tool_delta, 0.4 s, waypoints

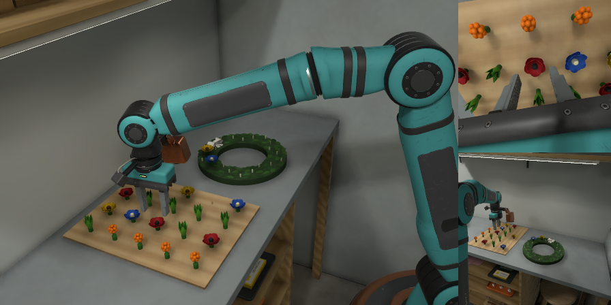R -201 618 804, 0 100 0, -94 0 34, 46. Camera 692, -2 51 86, 100 4 0

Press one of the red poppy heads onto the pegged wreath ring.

R500501539
